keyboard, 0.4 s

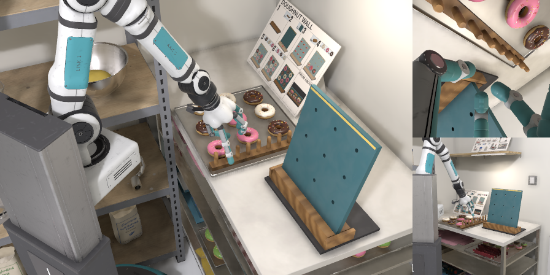R 55 988 1151, 45 88 17, 87 -47 12, 28, tips 0 -25 144, 111 -36 131, 12 17 144, -12 17 144, -110 -36 132. Base. Camera 1146, -2 66 75, 100 3 0

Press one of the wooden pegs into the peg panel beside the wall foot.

> a33 f15 k9 q6 j12 z10 thumb 0 1 0 index -1 0 -1 middle 0 -1 1 ring -1 0 0
